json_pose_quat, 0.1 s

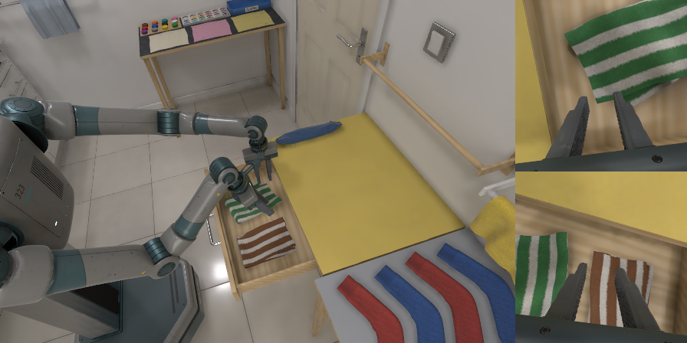R 696 -47 772, 43 -6 -90, 7 -99 11, 41. L 738 136 697, 0 -13 -99, -100 1 0, 36. Base. Camera 582 -583 1641, 12 63 -77, 95 -29 -9
{"right": {"position": [0.696, -0.047, 0.772], "rotation": [0.044, 0.973, 0.048, 0.220], "gripper": 0.041}, "left": {"position": [0.738, 0.136, 0.697], "rotation": [0.048, 0.702, -0.710, 0.046], "gripper": 0.036}, "base": [0.000, 0.000, 0.000]}

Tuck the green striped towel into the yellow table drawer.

{"right": {"position": [0.713, -0.046, 0.762], "rotation": [0.014, 0.980, 0.011, 0.200], "gripper": 0.044}}
